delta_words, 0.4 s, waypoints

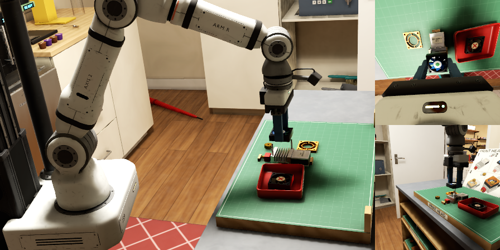R 163 575 1155, 0 100 0, -36 0 -93, 49. Camera 685, -5 42 91, 99 12 0

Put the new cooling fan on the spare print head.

R down 5 near 4 ccw 1 close 10
